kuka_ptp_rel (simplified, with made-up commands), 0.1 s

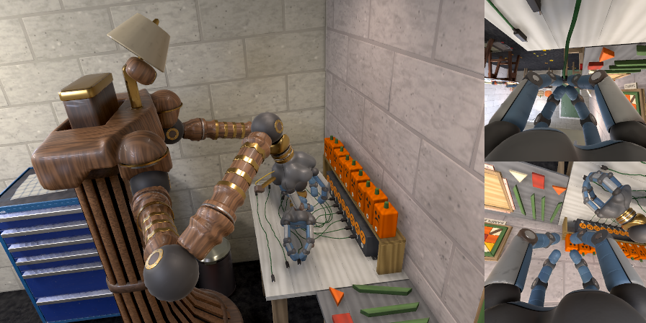R joints 79 91 -59 130 95 -92 -7, 571 -353 411, 42 11 -90, 44 84 31, 35, tips 0 -28 179, 27 0 178, 0 27 178, -27 0 178. L joints 20 78 -101 102 98 -35 -74, 544 -266 117, -15 -76 -63, 76 32 -56, 9, tips 0 18 177, 18 -2 177, 1 -10 173, -11 2 173. Torso joints 310. Base. Camera 364 -1204 986, 2 90 -44, 99 -7 -10

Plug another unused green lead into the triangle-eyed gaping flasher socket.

R: GRIP(35.7)
L: PTP_REL {A1 0.83, A2 1.83, A3 -1.17, A4 2.11, A5 -6.48, A6 2.52, A7 9.48}
L: GRIP(0.0)
L: SET_index({index_x 1.4, index_y -0.1, index_z 0.7})
L: SET_middle({middle_x -0.2, middle_y -1.8, middle_z 0.7})
L: SET_ring({ring_x -1.6, ring_y -0.6, ring_z 0.6})
